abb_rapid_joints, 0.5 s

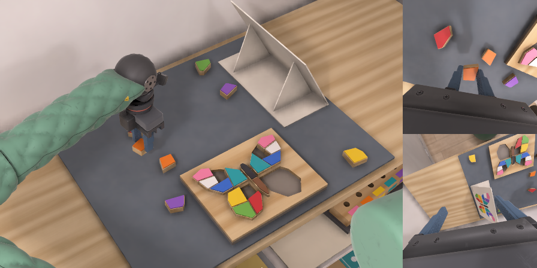R joints -19 131 32 106 129 -86 33, 665 -391 431, 0 0 -100, 0 100 0, 110. L joints 96 38 -99 104 -88 84 -9, 767 108 82, 0 0 -100, -96 -27 0, 32. Torso joints 560. Camera -71 392 1092, 59 -31 -75, -46 -89 0
T_ROB_R: MoveAbsJ [-18.6,131.1,32.5,105.6,128.9,-86.3,32.9], vmax, fine, tool0;
T_ROB_R: g_MoveTo 110.0;
T_ROB_L: MoveAbsJ [95.6,37.9,-98.7,103.9,-87.5,83.7,-8.5], vmax, fine, tool0;
T_ROB_L: g_MoveTo 32.0;
Set_torso [560.1];

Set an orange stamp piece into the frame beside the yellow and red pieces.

T_ROB_R: MoveAbsJ [-18.7,131.1,32.5,105.6,128.9,-86.3,32.9], vmax, fine, tool0;
T_ROB_L: MoveAbsJ [95.5,34.0,-97.5,113.8,-87.9,84.0,-43.8], vmax, fine, tool0;
T_ROB_L: g_MoveTo 28.2;
